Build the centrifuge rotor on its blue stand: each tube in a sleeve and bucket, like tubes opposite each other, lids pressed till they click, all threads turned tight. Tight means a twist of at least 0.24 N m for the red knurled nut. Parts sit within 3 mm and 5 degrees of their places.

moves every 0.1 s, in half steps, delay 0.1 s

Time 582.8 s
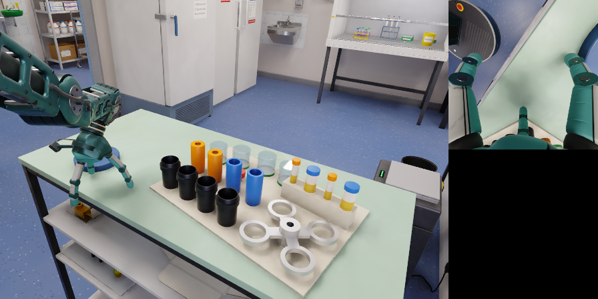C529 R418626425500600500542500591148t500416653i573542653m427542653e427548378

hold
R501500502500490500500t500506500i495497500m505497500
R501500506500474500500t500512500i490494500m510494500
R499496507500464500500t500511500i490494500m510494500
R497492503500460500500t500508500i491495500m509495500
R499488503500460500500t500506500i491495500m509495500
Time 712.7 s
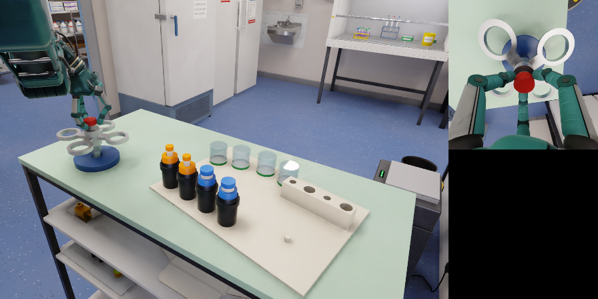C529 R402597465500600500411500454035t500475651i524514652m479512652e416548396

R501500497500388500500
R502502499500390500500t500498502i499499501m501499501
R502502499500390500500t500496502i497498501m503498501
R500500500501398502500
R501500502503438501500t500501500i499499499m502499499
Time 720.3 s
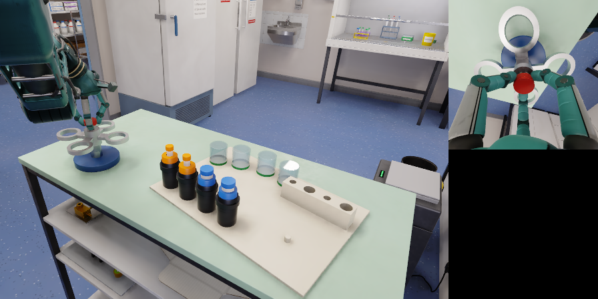C529 R403597464499600500420499440029t500478651i521512652m480511652e416548396

R498498501499596498500t500499500i501500500m499500500
R498498501499518498500t500499500m499501500
R498500501500434500500t500498500i501501500m499501500
R499500498500396500500t500498500i501500500m498501500
R501500497500388500500t500498500i501501500m497501500
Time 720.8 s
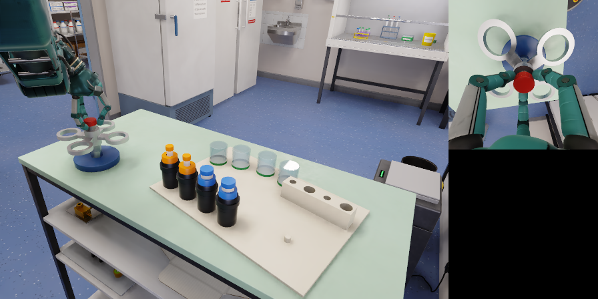C529 R402597465500600500411500454035t500475652i524514652m479512652e416548395

R502500499501390502500i501501499
R502500499501390502500t500501501i498499500m502499500
R502500499500390500500t500507501i493496500m504498500
R501502502502398499500t500504500i492495500
R501500502503436501500t500500499i501500500m501499500
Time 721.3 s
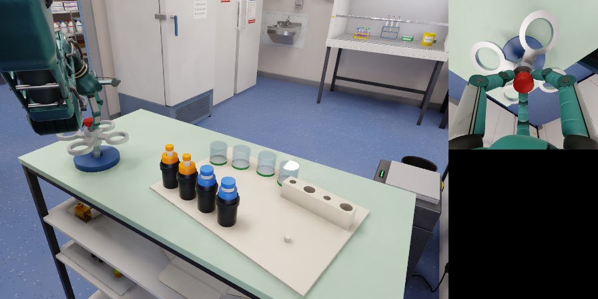C529 R402597464500600499495499400033t500476653i522513653m479512653e424558387

R500500500501484502500t500509496i488493494m513493494
R500502500498544501500t500519491i476486485m525486485
R500500500498588501500t500520491i474485485m526485485
R500500500500606500500t500517492i477487487m523487487
R500500500499612498500t500520491i474485485m526485485
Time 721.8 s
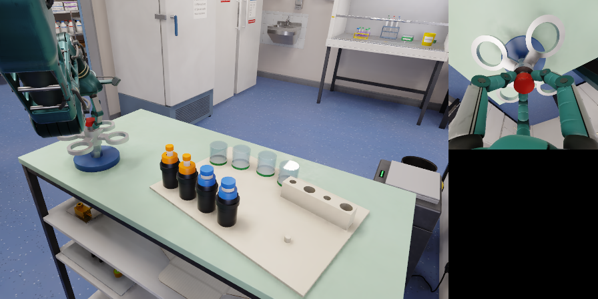C529 R402597464499600500471499404029t500478651i521512652m480511652e421556389

R499500498499614498500t500522489i471484482m528484482
R497500499499612498500t500524487i468482479m531482479
R498500501500612500500
R498498501500606500500
R498498501499568498500
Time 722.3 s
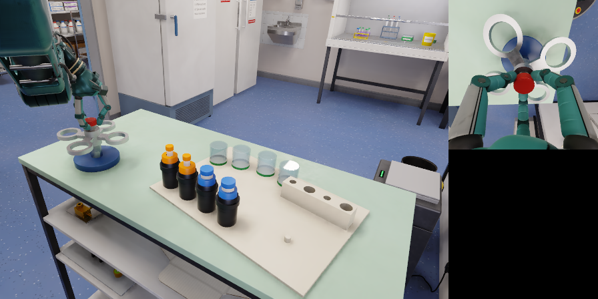C529 R403597464499600501403499475029t500478651i521512652m481511652e413540401

R497498499499528498500
hold
hold
Rt500518492i475486486m524487486
R497500499498504501500t500506497i491495496m509495496
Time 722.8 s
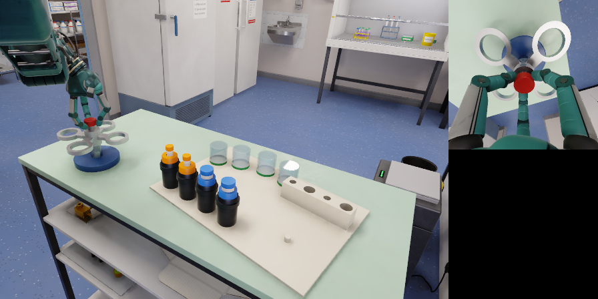C529 R403597464500600500400500493029t500478651i521512652m481511652e413538403

Rt500499500i501500500m500500501
R498500501500504500500t500499500m499500500
Rt500499500i501501500m499501500
Rt500499499i501501499m498501499
Rt500496500i504502500m494503500
